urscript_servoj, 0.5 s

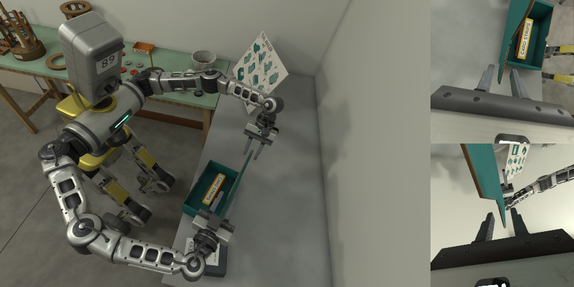R joints 93 32 -96 48 5 74 89, 594 -91 251, -1 100 -1, -100 -1 3, 34. L joints 102 24 -91 43 -58 93 -68, 590 154 182, -4 -47 -88, -100 1 4, 34. Torso joints 278. Base. Camera 656 -396 907, -23 57 -79, 89 45 7
servoj([1.6170, 0.5500, -1.6822, 0.8369, 0.0920, 1.2948, 1.5595]) # right
rq_move(176) # right
servoj([1.7796, 0.4194, -1.5825, 0.7430, -1.0163, 1.6205, -1.1802]) # left
rq_move(177) # left
set_torso([0.278])
set_base([0.000, 0.000, 0.0000])

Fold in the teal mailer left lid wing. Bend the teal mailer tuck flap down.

servoj([1.6172, 0.5524, -1.6821, 0.8392, 0.0919, 1.2938, 1.5593]) # right
rq_move(255) # right
servoj([1.7799, 0.4200, -1.5824, 0.7443, -1.0164, 1.6199, -1.1795]) # left
rq_move(255) # left
set_base([0.000, 0.000, -0.0005])
